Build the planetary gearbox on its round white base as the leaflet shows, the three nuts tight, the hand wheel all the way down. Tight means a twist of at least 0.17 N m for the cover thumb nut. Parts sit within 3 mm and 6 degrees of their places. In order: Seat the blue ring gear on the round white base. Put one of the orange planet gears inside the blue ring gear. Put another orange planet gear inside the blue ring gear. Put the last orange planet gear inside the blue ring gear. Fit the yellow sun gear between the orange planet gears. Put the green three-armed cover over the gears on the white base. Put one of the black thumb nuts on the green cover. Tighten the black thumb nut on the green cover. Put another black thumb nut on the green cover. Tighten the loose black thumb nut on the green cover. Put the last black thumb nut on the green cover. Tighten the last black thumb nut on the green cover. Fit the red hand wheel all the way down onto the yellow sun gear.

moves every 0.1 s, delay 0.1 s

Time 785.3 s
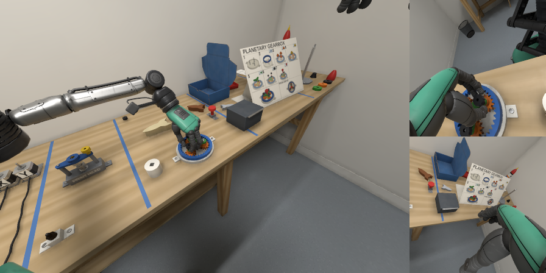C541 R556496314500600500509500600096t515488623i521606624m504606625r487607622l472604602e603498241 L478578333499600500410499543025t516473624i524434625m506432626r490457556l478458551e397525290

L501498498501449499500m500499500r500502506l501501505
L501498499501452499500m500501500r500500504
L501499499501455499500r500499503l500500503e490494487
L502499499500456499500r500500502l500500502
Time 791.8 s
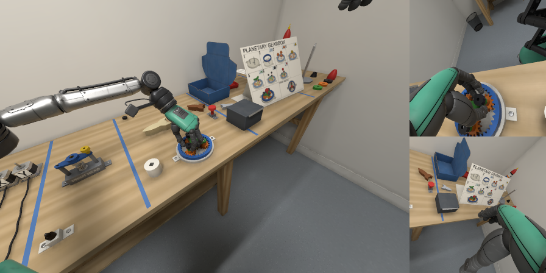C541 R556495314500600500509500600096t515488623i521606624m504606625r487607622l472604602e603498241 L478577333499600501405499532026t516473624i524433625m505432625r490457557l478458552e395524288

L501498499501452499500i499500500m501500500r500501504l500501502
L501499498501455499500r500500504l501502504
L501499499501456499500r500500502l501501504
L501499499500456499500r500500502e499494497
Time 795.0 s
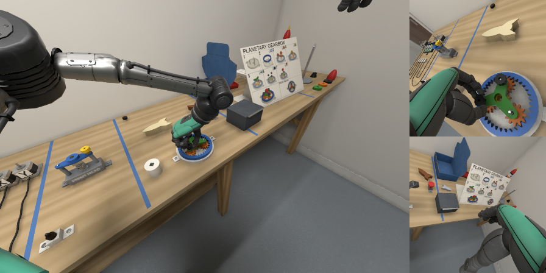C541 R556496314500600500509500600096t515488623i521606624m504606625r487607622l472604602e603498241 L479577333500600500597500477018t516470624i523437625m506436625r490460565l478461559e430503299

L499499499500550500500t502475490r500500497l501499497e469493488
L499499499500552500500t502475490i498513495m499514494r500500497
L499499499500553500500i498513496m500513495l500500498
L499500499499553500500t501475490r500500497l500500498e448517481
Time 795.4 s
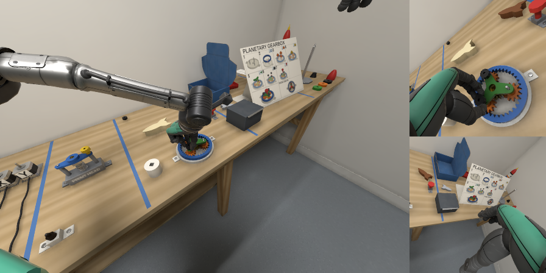C541 R556496314500600500509500600096t515488623i521606624m504606625r487607622l472604602e603498241 L479578333500600500557500418016t516468624i524437625m505438625r490460561l479460555e417500295

L500500499499553500500e446528479
L499500499500552500500r500499497l500499498
L499500499500552499500
L499500499500550500500t501476491l500499498
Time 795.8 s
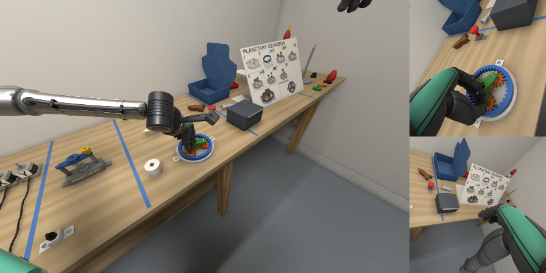C541 R556496314500600500509500600096t515488623i521606624m504606625r487607622l472604602e603498241 L479578333499600500484500401016t516468624i525438625m506437625r490459558l479460553e396509286

L499500499500547500500t501477492i497512496r500499498
L499500500499545499500
L499500500499543499500t502478492m500512495r499499499l500499499
L499501500499543500500t502479492i498511496r499498499e499514503
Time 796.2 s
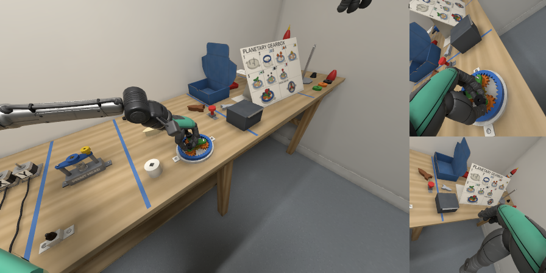C541 R556496314500600500509500600096t515488623i521606624m504606625r487607622l472604602e603498241 L478578333499600501425500434016t515468624i524438625m506437625r490458556l478459551e386517278

Re500499499 L499501500499544500500m500511495e505517510
L499501500499546500500t501479492e510518515
L498501500499548500500t501477491m500512495
L499501500499551501500t501475491i498513496
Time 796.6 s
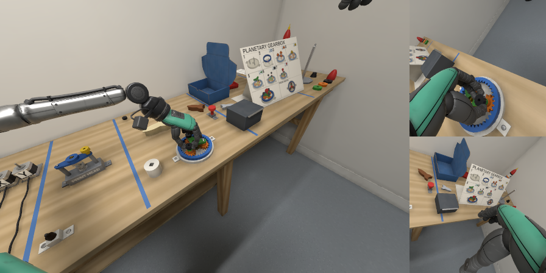C541 R556495314500600501509499600096t515488623i521606624m504606625r487607622l472604602e603498240 L478577333500600501400500493016t516468624i523437625m506437625r490457556l478458551e387523281

L499501501499553501500t501476490i498514495m500513494
L499501500499554501500m500514494e538502530
L499501500499554501500m500513494
L499500500499551501500e543499525
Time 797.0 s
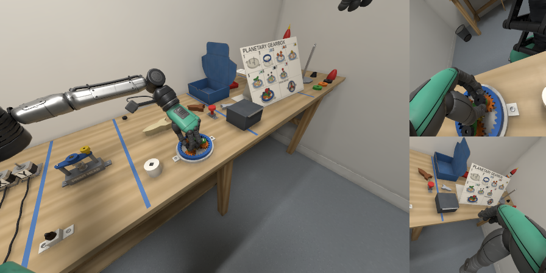C541 R556495314500600500509500600096t515488623i521606624m504606625r487607622l472604602e602497240 L478577333500600501424499565016t515468624i524438625m506437625r490457556l478458551e400525292

L500500500499534501500
Lt503477491i498511496m500512495
Lt502483495i498508498m500509497
L499500500500500500500
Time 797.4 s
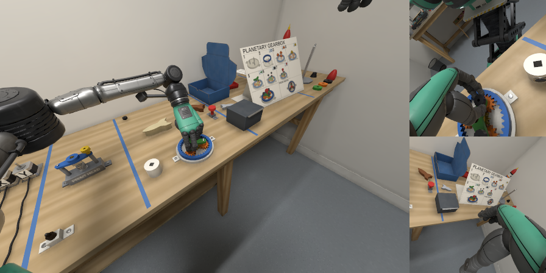C541 R556496314500600500509500600096t515488623i521606624m504606625r487607622l472604602e602498241 L478577333500600500455500589016t515469624i524438625m506437625r490457556l478458551e412525299

Lt502479493i498510497m500511496
Lt503477491i499511496m499512495
Lt502480493i499510497m500510496
L499500499500497500500t501493498i499503499m500504499
L499500499501493500500t500501500i499499500m500499500
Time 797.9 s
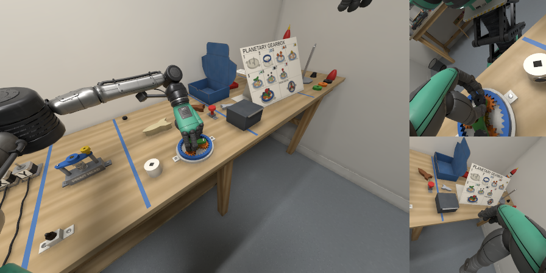C541 R556495314500600500509500600096t515488623i521606624m504606625r487607622l472604602e603498241 L478577333500600500455500589017t515469624i524438625m506437625r490457556l478458551e412525299

L499500499501482500500t500501500i499498500m500499500
L499501500500469500500t500502500i500498500m500498500e475499487
L499501500500457500500t501502500i500498500m500498500
L500499500501449500500t501505500i500495500m500496500r500501501l500500501
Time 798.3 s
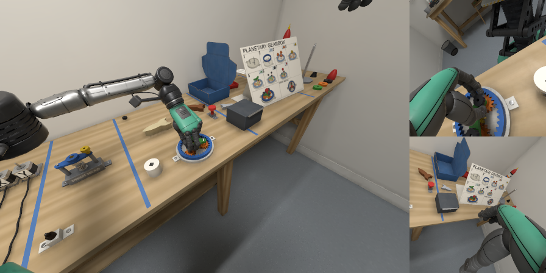C541 R556495314500600500509500600096t515488623i521606624m504606625r487607622l472604602e603497241 L478577333499600500428499569022t514471624i523435625m506434626r490457556l478458551e406524296

L500498499501446499500i500494500m500496499r500502504l500502504e461496469
L500498499501445499500l501503504
L501498499501448499500i501499500m500499500r500501506l501501503
L502499499501452499500l501502503
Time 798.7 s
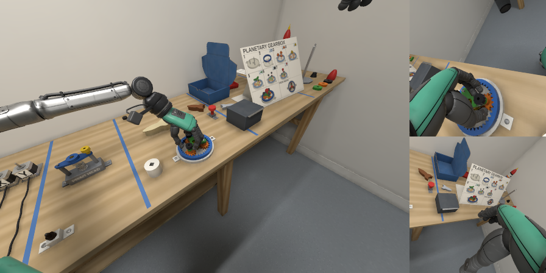C541 R556495314500600500509500600096t515488623i521606624m504606625r487607622l472604602e603498241 L478578333498600500400498498032t515476624i523429625m506429625r490459559l478460554e391524285

L502499499501455499500l501502503
L501499499501456499500r500500502l501501503e492494490
L501499499501456499500r500500502
L501499499500454500500r500500502
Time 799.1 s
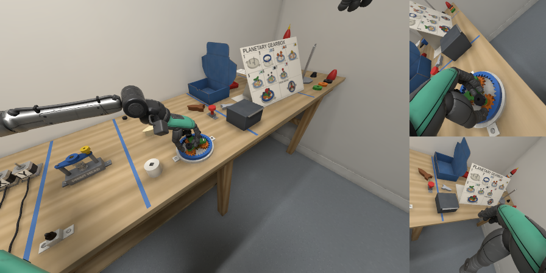C541 R556495314500600500509500600096t515488623i521606624m504606625r487607622l472604602e603498241 L478578333499600500422500437031t515476624i524430625m506430625r490459564l479462558e385523278

L501499500500452500500r500500502l500500501e514497515
L501499501501450500500l500500501
L501500501501447500500
L501500501500445501500e542488534
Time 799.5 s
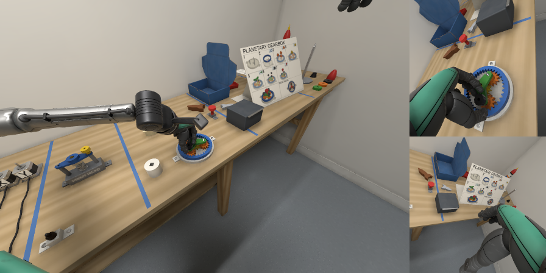C541 R556495314500600500509500600096t515488623i521606624m504606625r487607622l472604602e603498241 L478577333500600500481500402031t515476624i524430625m506430625r490459566l479462559e389521283

L501499501500444501500e548485533
L501499500500444501500e551486529
L500499500500444501500e550491524
L500500500500445501500e549483517
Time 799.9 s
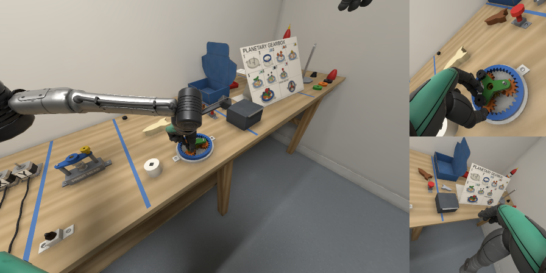C541 R556495314500600500509500600096t515488623i521606624m504606625r487607622l472604602e602498241 L479577333501600501558500419031t515476624i524430625m506430625r490459566l479461559e407516295

L500500500499445501500e550471510
Re500499499 L500499501500444501500e548470504
L500498500500445501500e540479501
L500499500500461500500e526491501
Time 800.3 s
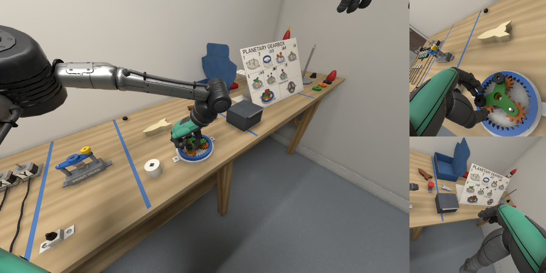C541 R556496314500600500509500600096t515488623i521606624m504606625r487607622l472604602e603497240 L479578333500600501599500486031t515476624i524430625m506430625r490459566l479461559e427506300

L501498501500482500500
hold
hold
L500499499500502500500m500501500
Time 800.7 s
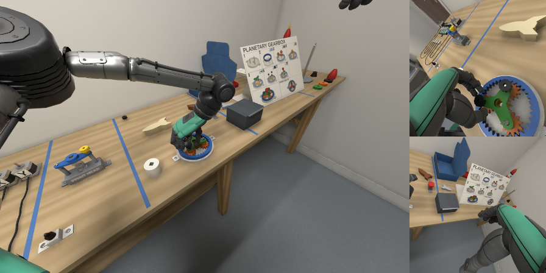C541 R556495314500600500509500600096t515488623i521606624m504606625r487607622l472604602e603497240 L479577333499600501599500512031t515476624i524430625m506430625r490459566l479461559e434503300

L500500500500503500500t500496500i500504500m500505500
L500500500500504500500m500505500
L499500500500505500500i500504500m500505500
L499499499500507500500t500497500i500504500m500505500
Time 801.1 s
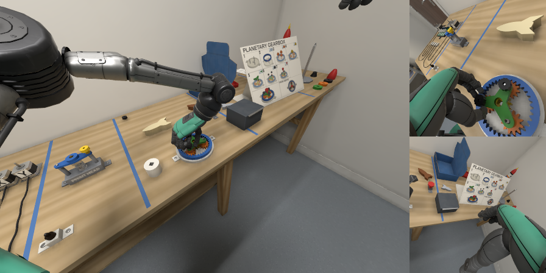C541 R556495314500600500509500600096t515488623i521606624m504606625r487607622l472604602e602497240 L479577333499600501600501507024t515473624i524434625m506434625r490459566l479461559e434503300

L500499499500512500500t500497500i500504500
L500499499500523500500t500501500i500502500m500501499
L500499500499535500500t501493498i499502499m500504498r500500499e484490493
L500500500499545500500t501486496i499505498m500507497r500500497l501499498
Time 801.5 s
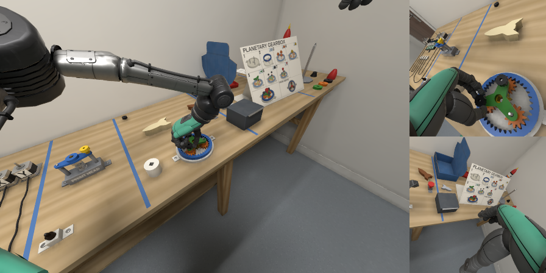C541 R556495314500600500509500600096t515488623i521606624m504606625r487607622l472604602e602497240 L479577333500600501598501481021t515472624i524437625m506437625r490459566l479461559e431502299

L500499499500551500500t502478493i498509497m500511496e468492488
L500499499500553500500t502477492i498510497m499512495r500500497l501500497
L500500499499553500500t502475491i498511496m499513494r500500497l500500497e453508485
L500500499499553500500t501476491
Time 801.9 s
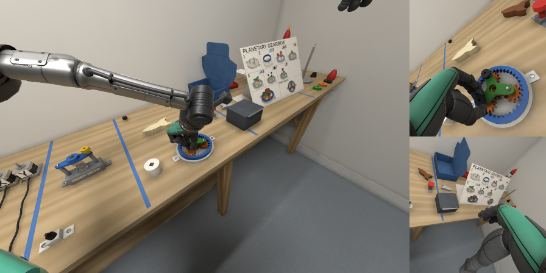C541 R556495314500600500509500600096t515488623i521606624m504606625r487607622l472604602e603497240 L479577333500600500560500420017t516469624i523437625m506438625r490459562l479461556e418499295

L500500498500554500500i499512496r500500497l500500498e445527479
L499500498500554500500l501499498
L499500498500553499500r500499497l501499498
L499500499500551499500e465529475
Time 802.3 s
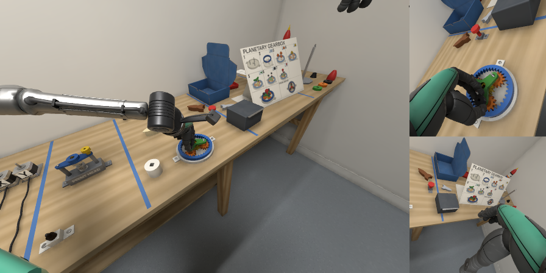C541 R556496314500600500509500600096t515488623i521606624m504606625r487607622l472604602e603498240 L479578333499600500485500401016t516468623i524437625m505438625r490459559l479460554e397509286

L499500499499548500500t501477491r500499498l500499498
L499500499499545500500
L499500500499544500500
L499500500499543499500r500499499l499499499
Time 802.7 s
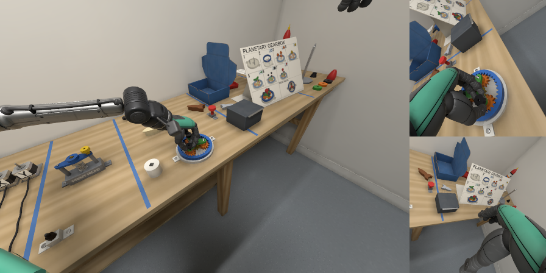C541 R556496314500600500509500600096t515488623i521606624m504606625r487607622l472604602e603497240 L478578333499600501425500433016t515468623i524437625m505437625r490458557l479459551e386518278

L499500500499543499500e505515508
L499501500499544500500
L499501500499548501500
L499501500499552501500
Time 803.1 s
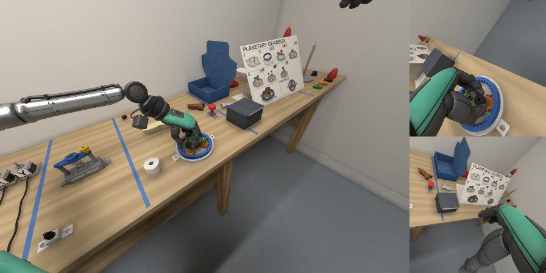C541 R556495314500600500509500600096t515488623i521606624m504606625r487607622l472604602e602497240 L478576332499600501400500491016t516468623i524437625m505437625r490457556l478458551e387522280

L499501500499554500500
L499501500499554500500e538503530
L499501500499554501500
L499500500499553501500t500478491l501500500e545498526
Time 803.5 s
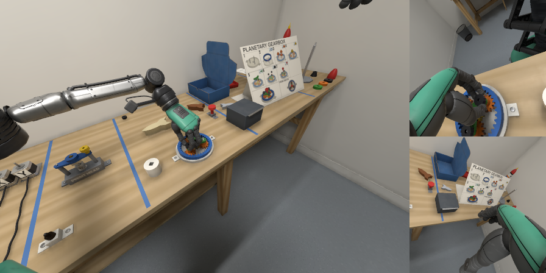C541 R556495314500600500509500600096t515488623i521606624m504606625r487607622l472604602e602497240 L478577333501600501423500564016t515468623i524437625m505437625r490457556l478458551e400524292

L500500500499537501500t500479492i498511496r499499499
hold
Lt500484495i498507498m501509496
Lt501485495i498506498
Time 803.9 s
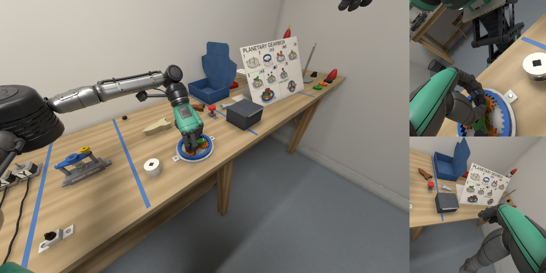C541 R556495314500600500509500600096t515488623i521606624m504606625r487607622l472604602e602497240 L478577333500600500456500590016t514469623i524438624m505437625r490457556l478458551e412524299

L499500500t501486496m500508497
L499500500500498500500t501494498i500503499m499504498
L499500500500494500500t501500500i501500500m499500500
L499500500501483500500t501501500i501499500m500499500
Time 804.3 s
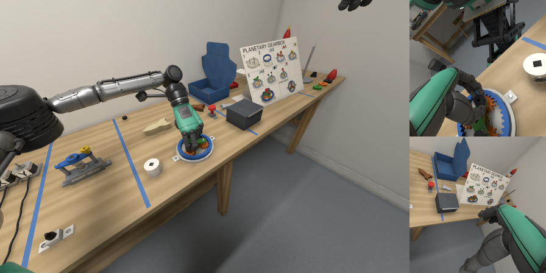C541 R556495314500600500509500600096t515488623i521606624m504606625r487607622l472604602e602497240 L478577333500600500455500589018t513470623i524438625m506436625r490457556l478458551e412524299

L499500500501470500500t501501500i500498500m500499500
L500500499501458500500t501502500i500498500m500499500e466498480
L500500499500451500500t500504500i500495500m500497500r500500501
L500499499500447499500t501504500i499494500m500496499r500501502l500501501
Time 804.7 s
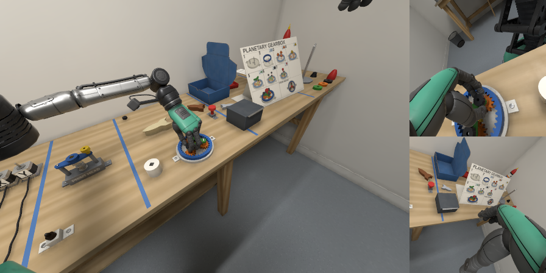C541 R556495314500600500509500600096t515488623i521606624m504606625r487607622l472604602e603497240 L478578333499600501419499558022t514472624i525435625m506433625r490457556l478458551e403524294

L500499499501446499500t501504501i499496501r500502506l501502505e464498469
L501499499501447499500m501498500r500502507l500502504
L501498499501450499500l501501506
L501498499501454499500m500502500r500500503e486494483
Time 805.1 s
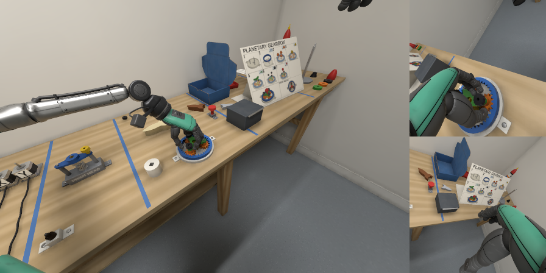C541 R556495314500600500509500600096t515488623i521606624m504606625r487607622l472604602e603497240 L478578333499600500401499485032t515476624i524430626m507428625r490459562l478460555e389523283

L500499500501456499500r500500502l501501504
L499499502501456499500m498506499r500500502l500500502
L498500504501454500500m498508498l500500501
L496500505501452501500m497510498r500501501
